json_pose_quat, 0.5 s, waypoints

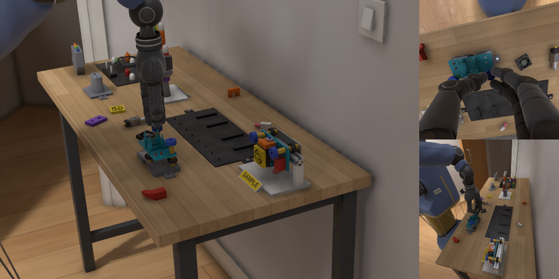R 616 -126 99, 0 0 -100, 4 100 0, 4, tips 0 -14 176, 15 12 178, -15 13 178. Base. Camera 450 -1667 759, 17 89 -42, 98 -21 -5
{"arm": {"position": [0.616, -0.126, 0.099], "rotation": [0.001, 0.020, 1.000, 0.002], "gripper": 0.004, "thumb": [0.000, -0.014, 0.176], "index": [0.015, 0.012, 0.178], "middle": [-0.015, 0.013, 0.178]}, "base": [0.000, 0.000, 0.000]}

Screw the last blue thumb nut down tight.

{"arm": {"position": [0.618, -0.126, 0.101], "rotation": [0.002, -0.217, 0.976, -0.002], "gripper": 0.026, "thumb": [0.000, -0.025, 0.177], "index": [0.015, 0.024, 0.179], "middle": [-0.015, 0.024, 0.178]}}
